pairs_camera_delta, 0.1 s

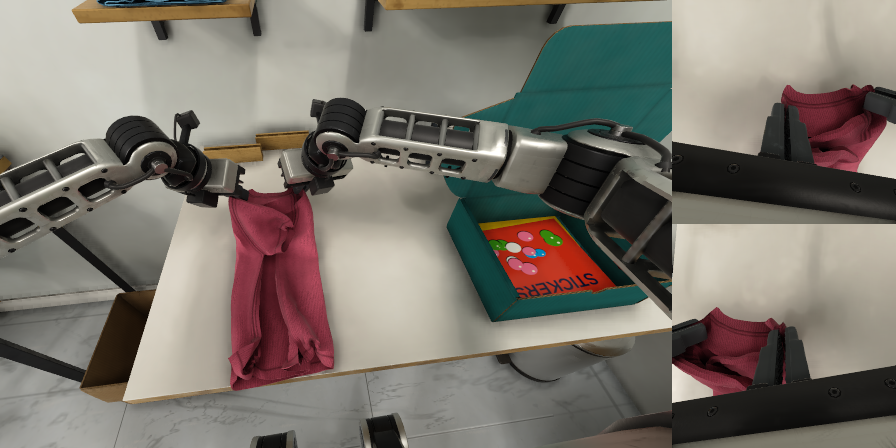R -69 -74 564, -37 24 90, 88 -22 42, 5. L -185 -57 555, 26 18 95, 96 4 -27, 3. Base. Head -8 50. Camera 1248, 0 -64 -77

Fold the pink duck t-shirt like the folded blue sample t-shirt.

R: position x=+3 y=+1 z=-19 rotation rx=+1.0 ry=-5.1 rz=-6.1 grip=+1 | L: position x=+1 y=+1 z=-19 rotation rx=+1.0 ry=+5.1 rz=+6.1 grip=-3 | base forward=+0 left=+0 turn_left=+0.0
